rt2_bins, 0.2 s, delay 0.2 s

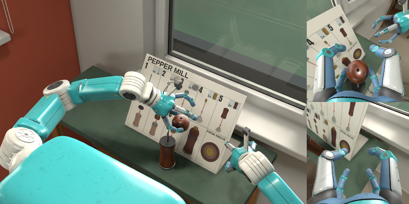R 488 -182 162, 63 43 -64, 3 -84 -54, 66, tips 0 -40 123, 40 0 123, 0 39 123, -39 0 123. L 482 8 239, 45 -66 -61, -35 -75 56, 77, tips 0 45 123, 44 0 123, 0 -46 124, -46 0 123. Camera -353 -406 1121, 63 41 -66, 54 -84 0

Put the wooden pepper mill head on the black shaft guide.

0 128 128 128 128 128 128 122 128 128 128 128 128 128 128 128 128 128 128 128 126 131 128 128 128 128 130 128 128 128 128 128 128 128 128 128 129 128 128
